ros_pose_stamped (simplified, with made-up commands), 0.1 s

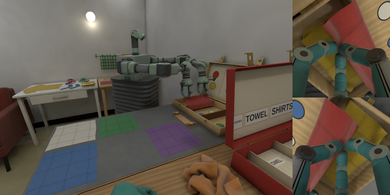R 526 -23 108, 17 -15 -97, -74 63 -23, 6, tips 0 -7 146, 10 7 147, -11 8 147. L 630 101 109, 18 -15 -97, 74 -63 23, 5, tips 0 6 146, 10 -7 147, -10 -7 147. Base. Camera 741 -1073 484, -47 81 -34, 87 49 -3
right_pose: {position: {x: 0.5261, y: -0.0231, z: 0.1081}, orientation: {x: -0.417, y: 0.902, z: -0.104, w: 0.049}}
right_gripper: {position: 0.0056}
right_thumb: {thumb_x: 0.0000, thumb_y: -0.0070, thumb_z: 0.1457}
right_index: {index_x: 0.0100, index_y: 0.0072, index_z: 0.1468}
right_middle: {middle_x: -0.0107, middle_y: 0.0077, middle_z: 0.1472}
left_pose: {position: {x: 0.6298, y: 0.1009, z: 0.1087}, orientation: {x: 0.901, y: 0.417, z: 0.050, w: 0.104}}
left_gripper: {position: 0.0047}
left_thumb: {thumb_x: 0.0000, thumb_y: 0.0058, thumb_z: 0.1456}
left_index: {index_x: 0.0100, index_y: -0.0073, index_z: 0.1466}
left_middle: {middle_x: -0.0104, middle_y: -0.0075, middle_z: 0.1470}
base: {forward: 0.0000, left: 0.0000, turn_left: 0.000}

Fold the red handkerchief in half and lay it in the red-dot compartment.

right_pose: {position: {x: 0.5115, y: -0.0105, z: 0.0951}, orientation: {x: -0.418, y: 0.904, z: -0.087, w: 0.039}}
right_gripper: {position: 0.0017}
right_thumb: {thumb_x: 0.0000, thumb_y: -0.0027, thumb_z: 0.1440}
right_index: {index_x: 0.0103, index_y: 0.0054, index_z: 0.1472}
right_middle: {middle_x: -0.0100, middle_y: 0.0057, middle_z: 0.1472}
left_pose: {position: {x: 0.6152, y: 0.1130, z: 0.0962}, orientation: {x: 0.904, y: 0.418, z: 0.041, w: 0.084}}
left_gripper: {position: 0.0011}
left_thumb: {thumb_x: 0.0000, thumb_y: 0.0023, thumb_z: 0.1438}
left_index: {index_x: 0.0102, index_y: -0.0061, index_z: 0.1465}
left_middle: {middle_x: -0.0099, middle_y: -0.0057, middle_z: 0.1465}
base: {forward: 0.0000, left: 0.0001, turn_left: 0.001}
